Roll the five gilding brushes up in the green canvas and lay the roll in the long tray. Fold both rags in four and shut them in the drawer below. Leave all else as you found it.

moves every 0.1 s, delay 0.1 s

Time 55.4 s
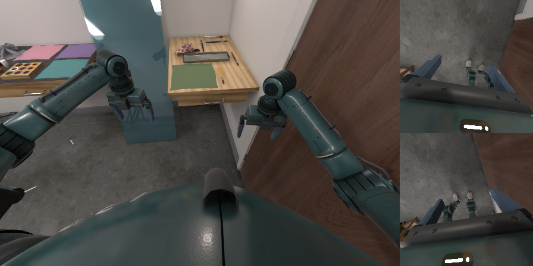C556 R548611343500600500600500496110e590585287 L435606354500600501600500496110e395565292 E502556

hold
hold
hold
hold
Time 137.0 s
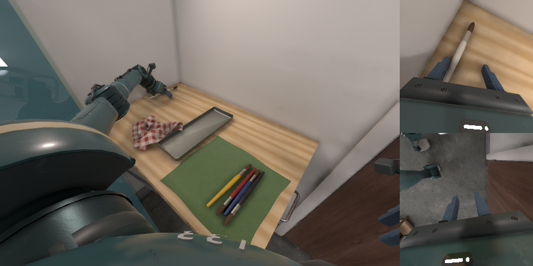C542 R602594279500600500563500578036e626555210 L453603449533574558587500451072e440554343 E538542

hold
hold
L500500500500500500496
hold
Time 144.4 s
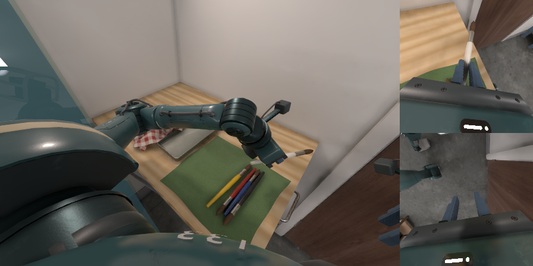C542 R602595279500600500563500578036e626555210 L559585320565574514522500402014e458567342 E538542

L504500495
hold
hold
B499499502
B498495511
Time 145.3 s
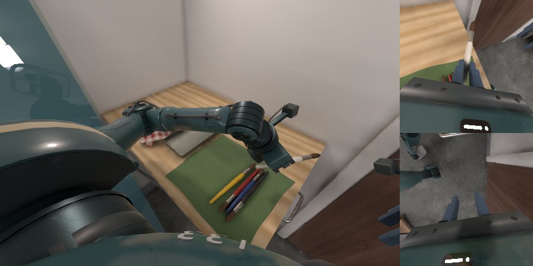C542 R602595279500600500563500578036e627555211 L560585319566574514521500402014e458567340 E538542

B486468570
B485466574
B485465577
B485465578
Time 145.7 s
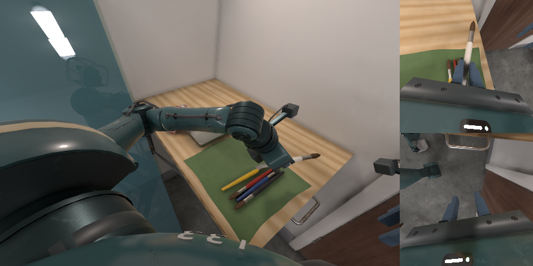C542 R602595279500600500563500578036e626555210 L560585319566574514521500402014e459567342 E538542

B486466575
B487468569
B488472562
B490477551
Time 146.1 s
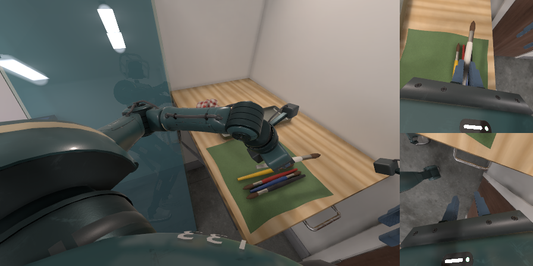C542 R602595279500600500563500578036e627555211 L560585319566574514521500402014e458567340 E538542

B492482540
B494488527
B497495513
hold
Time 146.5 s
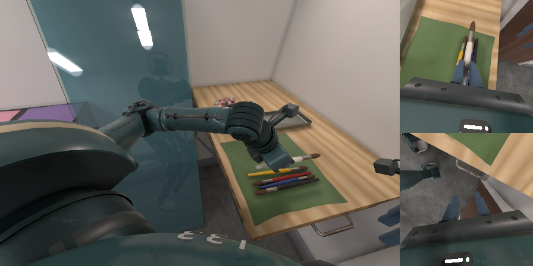C542 R602595279500600500563500578036e626555210 L560585319565574514521500402014e459567342 E538542

hold
hold
hold
hold
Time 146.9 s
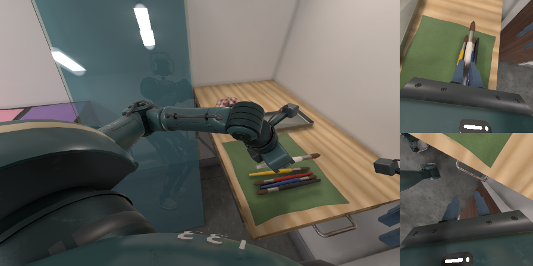C542 R602595279500600500563500578036e626555210 L560585319565574514521500402014e459567342 E538542

E499500
E485500
E458500
E426500
E404500
E400500
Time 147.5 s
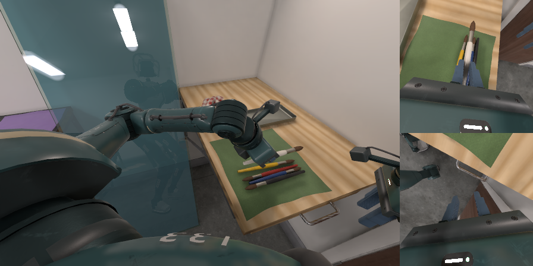C542 R592595297500600500548500588036e628555233 L542585328562574526539500408014e440567332 E527542

E420500
E451500
hold
hold
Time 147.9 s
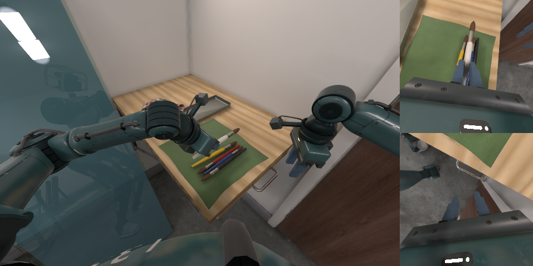C542 R566595322500600500517500598036e620555273 L510585335550574544566500425014e411567307 E509542

hold
hold
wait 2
L500506501500501500500
L501514502
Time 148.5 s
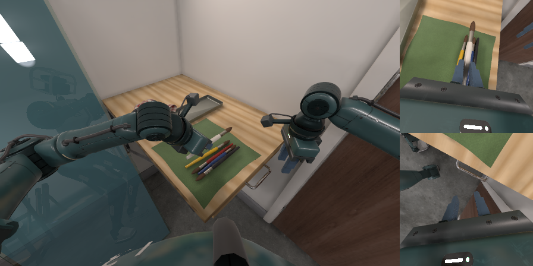C542 R565595323500600500516500599036e620555275 L508585335550574545567500426014e409568305 E508542

L501523502500502500500
L501527503500503500500
L501524503500503500500
L501518502500502500500
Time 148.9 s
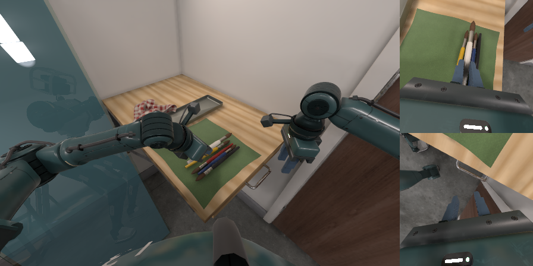C542 R565595323500600500516500599036e620555275 L508594337551574543565500424014e408572302 E508542

L500510500
L500503500
hold
hold
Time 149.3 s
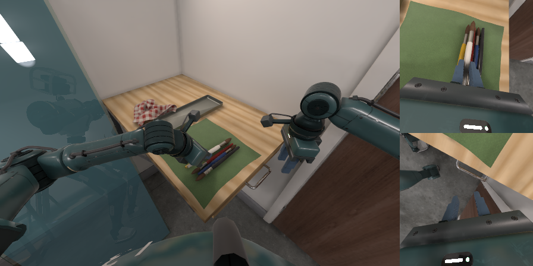C542 R565595323500600500516500599036e620555275 L508598337551574543564500423014e408573301 E508542

L500500500
L500501500
L500503500500501500500
L500504500
L500504500
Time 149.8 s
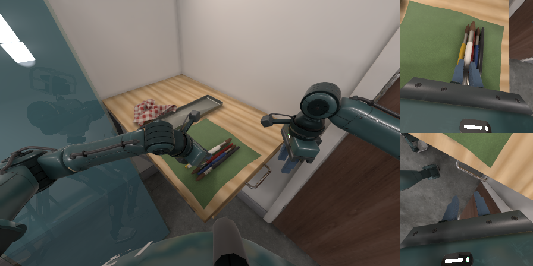C542 R565595323500600500516500599036e620555275 L508599337552574542563500422014e408573301 E508542

L500503500
L500502500
hold
hold
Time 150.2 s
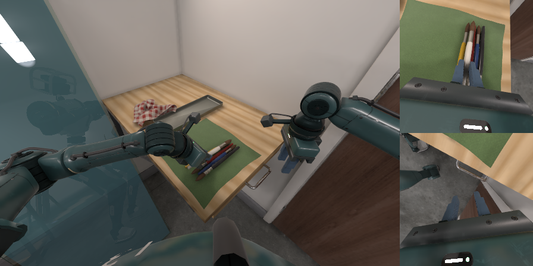C542 R565595323500600500516500599036e620555275 L508600337552574542563500422014e408573301 E508542

hold
L500500500500500500510
L500500500500500500506
hold
hold
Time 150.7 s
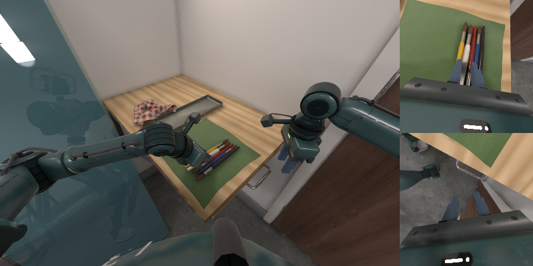C542 R565595323500600500516500599036e620555275 L508600337552574542563500422020e408573301 E508542

hold
hold
L501490499
L503481497500500500507
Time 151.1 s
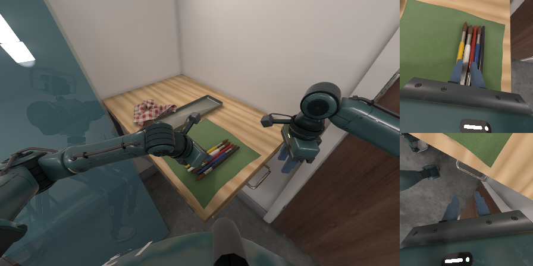C542 R565595323500600500516500599036e620555275 L509599337552575542563500422020e408573301 E508542

L509483495496499505500
L515493493491498510510
L518499492488498513500
L518501491488498514504
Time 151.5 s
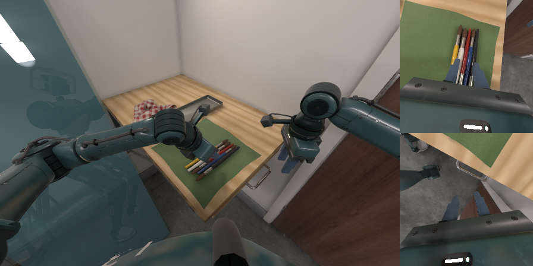C542 R565595323500600500516500599036e620555275 L514594334542584534565499424031e419569309 E508542

L518500490488498515500
L518500490488498514503
L516502490488499514500
L513504490488499514500
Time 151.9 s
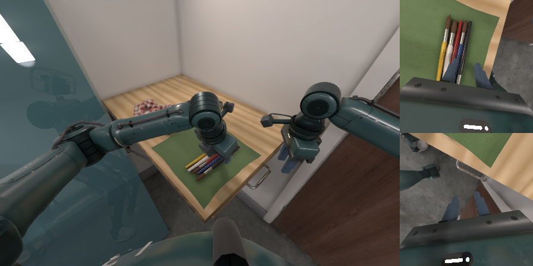C542 R565595323500600500516500599036e620555275 L520595331525594522567499426038e433566315 E508542

L510506490488500514500e534489506
L507508491489500513500e528486505
L505507492491500511500e521486504
L503505494493500508500e515490502
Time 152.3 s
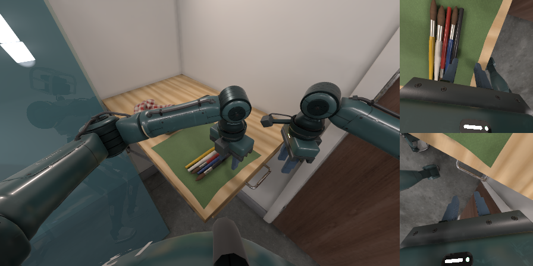C542 R565595323500600500516500599036e620555275 L525598326504600504567500426038e450560318 E508542

L501503497496500504500e508495501
hold
hold
hold
L501506500
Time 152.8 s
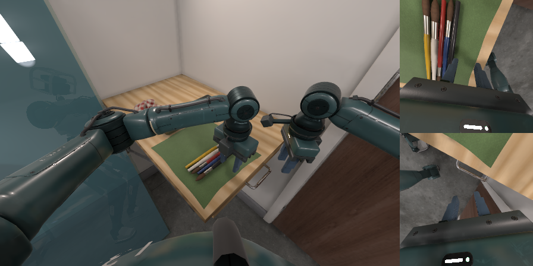C542 R565594323500600500516500599036e620555275 L525598325500600500567500426038e452558318 E508542

L501512500
L500515500
L500513500
L500508500
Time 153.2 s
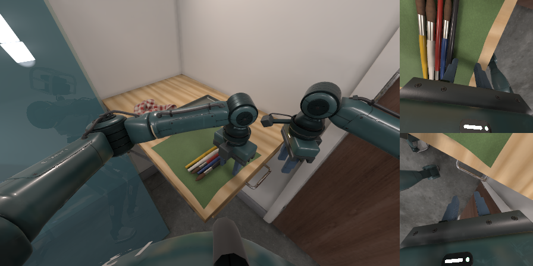C542 R565594323500600500516500599036e620555275 L525603325500600500567500426038e451561317 E508542

hold
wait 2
L500501500
L500502500
L500503500
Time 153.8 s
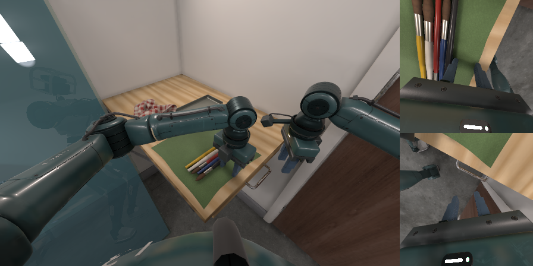C542 R565594323500600500516500599036e620555275 L525605325501600500567500426038e451562317 E508542

L500503500
L500503500500500500495
L500504500
hold
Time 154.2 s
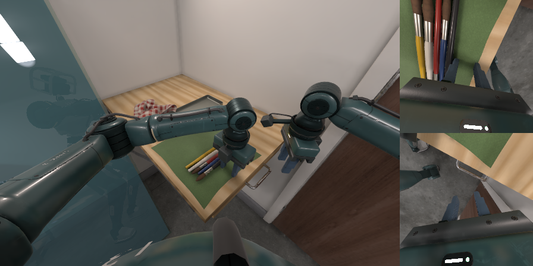C542 R565594323500600500516500599036e620555275 L525605326501600500567500426033e451562317 E508542

hold
L500504500500500501492
L500503500
hold
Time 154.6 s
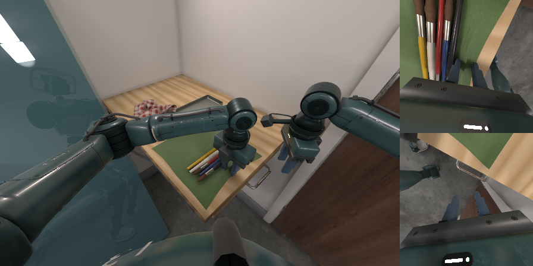C542 R565594323500600500516500599036e620555275 L525605326500600500567500426026e452562317 E508542

L499503500
L499503500500500500497
hold
hold
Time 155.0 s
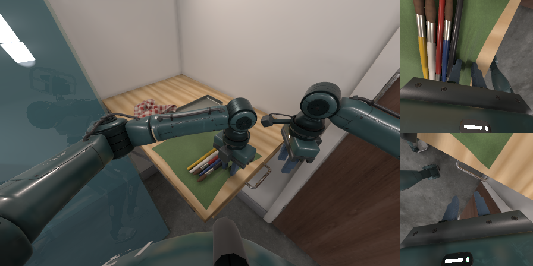C542 R565594323500600500516500599036e620555275 L525605326500600500567500426023e451562317 E508542

hold
L499503500500500500493
hold
hold
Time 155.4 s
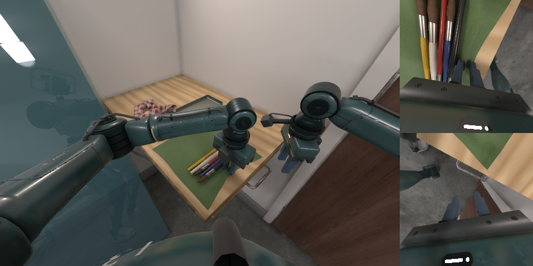C542 R565594323500600500516500599036e620555275 L525605325501600500567500426016e451562317 E508542

L500503500
L500503500500500501496
hold
hold
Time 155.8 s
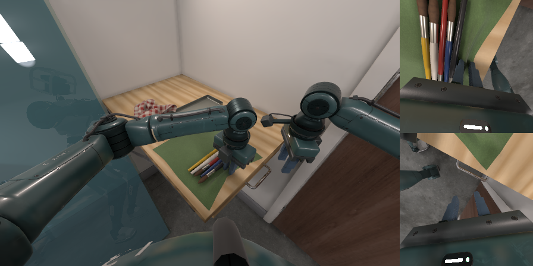C542 R565594323500600500516500599036e620555275 L525605325500600500567500426012e451562317 E508542

hold
L499503500500500500496
hold
hold
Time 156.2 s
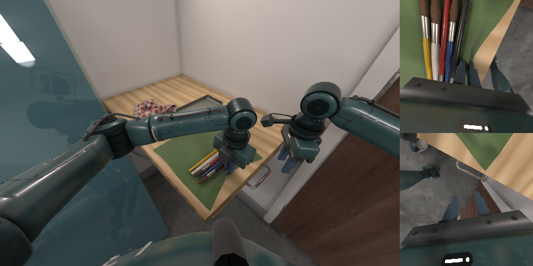C542 R565594323500600500516500599036e620555275 L525605325500600500567500426007e451562317 E508542

hold
L500504500500499501497
hold
L500503500499500500505
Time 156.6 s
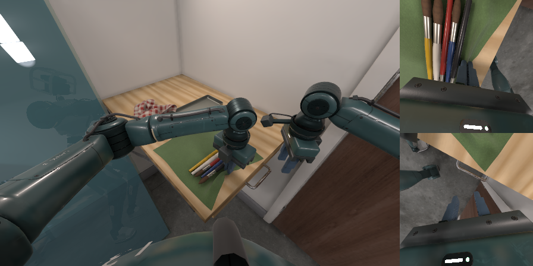C542 R565594323500600500516500599036e620555275 L525605326500600501568500426002e452562317 E508542

hold
L500503500500500500495
hold
hold
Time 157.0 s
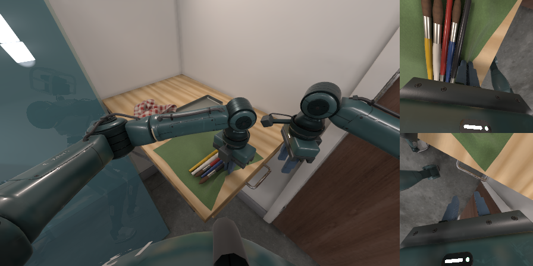C542 R565594323500600500516500599036e620555275 L525605326500600500568500426002e451562317 E508542

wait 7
L500501500
L499499500
L499495500
L499491500500501500500
L498490501
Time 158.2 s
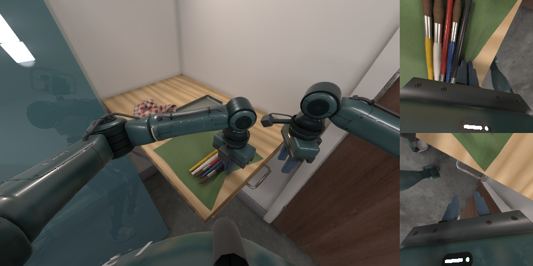C542 R565594323500600500516500599036e620555275 L525604326500600500568500426002e451561317 E508542

L498491503
L497491504e498490503
L496491504e497489503
L496491504e496488503
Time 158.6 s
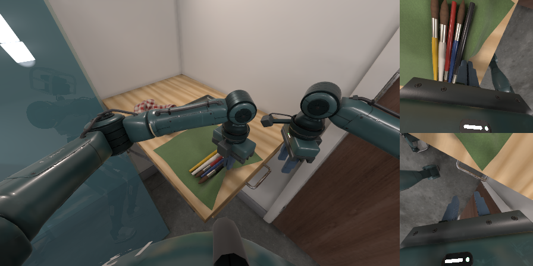C542 R565594323500600500516500599036e620555275 L524600327500600500567500426002e450558318 E508542

L496492505e496488503
L495493506
L494495506
L494495507
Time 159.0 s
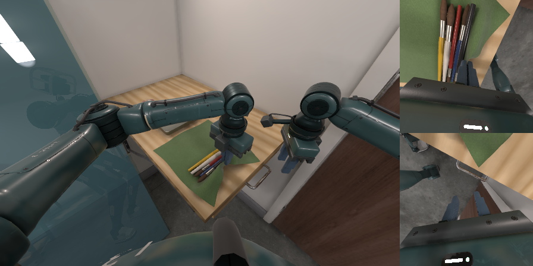C542 R565595323500600500516500599036e620555275 L522597329500600500567500426002e448554319 E508542

L494496507
L495497506
L496498504
hold
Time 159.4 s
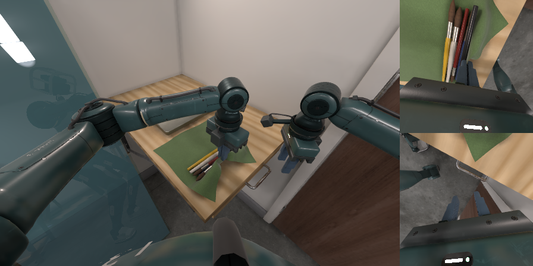C542 R565595323500600500516500599036e620555275 L519595331500600500567500426002e446553319 E508542

hold
hold
hold
hold
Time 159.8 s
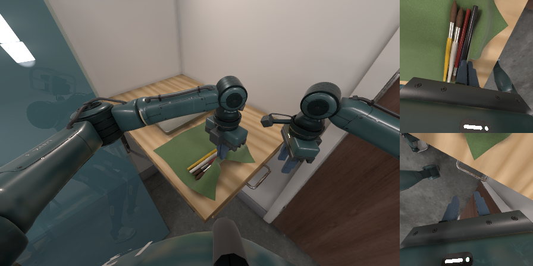C542 R565595323500600500516500599036e620555275 L519595332500600500567500426002e446553319 E508542

hold
L502501498
L505503495
L508505492
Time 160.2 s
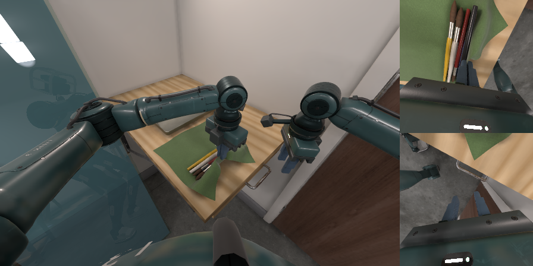C542 R565595323500600500516500599036e620555275 L520595331500600500567500426002e447554319 E508542

L509507490
L509509490500499501500
L508511491
L508512491
